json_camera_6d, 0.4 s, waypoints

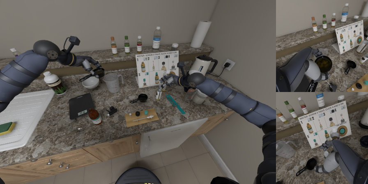R 158 -57 630, -74 37 57, 29 -58 76, 66, tips 15 6 124, 24 87 126, 7 87 125, -10 40 66, -21 39 59. L -229 -115 532, 50 58 64, 9 70 -71, 59, tips 15 -9 124, 24 -84 126, 6 -82 125, -10 -42 58, -22 -40 53. Base. Head -3 45. Camera 1517, 0 -71 -71
{"right": {"position": [0.158, -0.057, 0.630], "rotation": [-0.610, -0.725, -0.320, 0.292, -0.581, 0.759], "gripper": 0.066, "thumb": [0.015, 0.006, 0.124], "index": [0.024, 0.087, 0.126], "middle": [0.007, 0.087, 0.125], "ring": [-0.010, 0.040, 0.066], "little": [-0.021, 0.039, 0.059]}, "left": {"position": [-0.229, -0.115, 0.532], "rotation": [0.861, -0.410, -0.300, 0.088, 0.701, -0.708], "gripper": 0.059, "thumb": [0.015, -0.009, 0.124], "index": [0.024, -0.084, 0.126], "middle": [0.006, -0.082, 0.125], "ring": [-0.010, -0.042, 0.058], "little": [-0.022, -0.040, 0.053]}, "base": [0.000, 0.000, 0.000], "head": [-0.050, 0.784]}

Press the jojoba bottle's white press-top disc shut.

{"right": {"position": [0.159, -0.055, 0.632], "rotation": [-0.611, -0.724, -0.320, 0.292, -0.582, 0.759], "gripper": 0.066, "thumb": [0.015, 0.006, 0.124], "index": [0.024, 0.087, 0.125], "middle": [0.007, 0.087, 0.125], "ring": [-0.010, 0.040, 0.066], "little": [-0.021, 0.039, 0.059]}, "left": {"position": [-0.229, -0.115, 0.532], "rotation": [0.861, -0.410, -0.300, 0.088, 0.701, -0.708], "gripper": 0.044, "thumb": [0.015, -0.016, 0.124], "index": [0.023, -0.080, 0.126], "middle": [0.006, -0.079, 0.125], "ring": [-0.010, -0.042, 0.057], "little": [-0.021, -0.040, 0.053]}, "base": [0.000, 0.000, 0.000], "head": [-0.049, 0.784]}
